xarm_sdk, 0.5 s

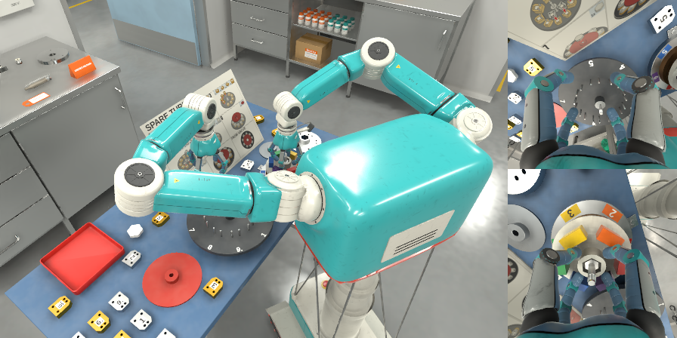R 338 110 94, -1 -1 -100, -72 70 0, 45, tips 0 -30 123, 29 0 123, 0 29 123, -29 0 123. L 339 372 167, 1 0 -100, 68 -73 1, 70, tips 0 42 123, 43 0 123, 0 -42 123, -42 0 123. Base. Camera -421 544 908, 66 -28 -70, -40 -91 -2
right.set_servo_cartesian([338.4, 109.8, 94.2, -180.0, -0.5, -134.0])
right.set_gripper_position(303)
right.move_thumb(0.0, -29.7, 123.1)
right.move_index(28.9, 0.0, 123.0)
right.move_middle(0.0, 28.6, 122.9)
right.move_ring(-29.2, 0.0, 123.1)
left.set_servo_cartesian([338.9, 371.5, 166.8, 179.6, -0.1, 43.2])
left.set_gripper_position(474)
left.move_thumb(0.0, 41.9, 123.4)
left.move_index(42.5, 0.0, 122.8)
left.move_middle(0.0, -41.8, 123.0)
left.move_ring(-42.5, 0.0, 123.1)
base.move(0.0, 0.0, 0.0)

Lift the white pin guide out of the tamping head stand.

right.set_servo_cartesian([340.0, 110.3, 91.9, -179.9, -0.5, -134.0])
right.set_gripper_position(243)
right.move_thumb(0.0, -24.7, 123.1)
right.move_index(24.8, 0.0, 122.9)
right.move_middle(0.0, 24.9, 122.7)
right.move_ring(-24.2, 0.0, 123.0)
left.set_servo_cartesian([338.9, 371.6, 166.8, 179.6, -0.1, 43.2])
left.set_gripper_position(478)
left.move_thumb(0.0, 42.0, 122.8)
left.move_index(42.8, 0.0, 123.0)
left.move_middle(0.0, -42.3, 123.1)
left.move_ring(-42.2, 0.0, 123.1)
base.move(0.3, 0.0, 0.0)
